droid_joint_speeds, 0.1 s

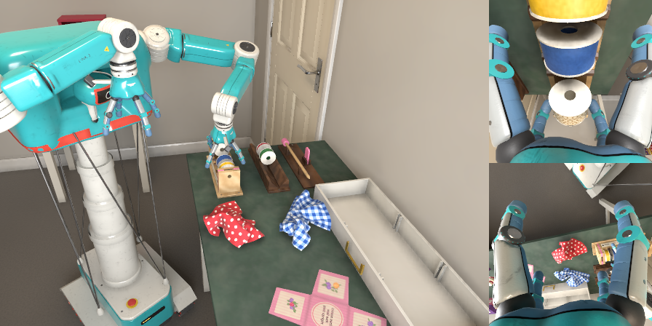R joints 93 24 -56 101 97 -106 6, 355 -3 334, 0 0 -100, 0 100 0, 126, tips 0 -73 123, 72 0 123, 0 72 123, -72 0 123. L joints 51 69 -67 120 -99 92 -15, 317 332 93, -24 15 -96, 20 -96 -20, 121, tips 0 88 115, 88 0 115, 0 -47 124, -46 0 123. Torso joints 478. Base. Camera 1126 -378 739, -59 60 -54, 70 71 2

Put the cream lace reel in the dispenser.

[0.00, 0.00, 0.00, 0.00, 0.00, 0.00, 0.00, 0.00, 0.000, 0.000, 0.000, 0.000, 0.000, 0.000, 0.000, 0.000, 0.000, 0.000, 0.000, 0.000, -0.10, -0.10, -0.08, -0.12, -0.15, -0.09, -0.03, 0.15, 0.000, 0.000, 0.000, 0.000, 0.000, 0.000, 0.000, 0.000, 0.000, 0.000, 0.000, 0.000, 0.000, 0.000, 0.000, 0.00]
